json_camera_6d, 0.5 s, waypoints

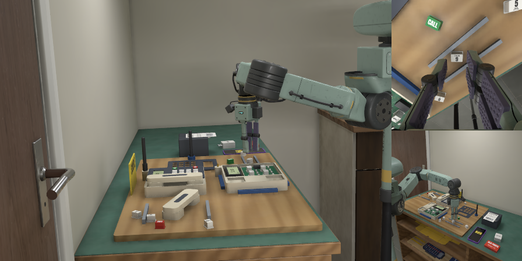R 180 53 1678, 5 98 18, 62 -17 76, 28. Base. Camera 436, -5 -98 -18
{"arm": {"position": [0.180, 0.053, 1.678], "rotation": [-0.780, -0.074, 0.621, 0.624, -0.172, 0.762], "gripper": 0.028}, "base": [0.000, 0.000, 0.000]}

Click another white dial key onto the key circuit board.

{"arm": {"position": [0.181, 0.082, 1.683], "rotation": [-0.778, -0.076, 0.624, 0.626, -0.173, 0.760], "gripper": 0.028}, "base": [0.000, 0.000, 0.000]}
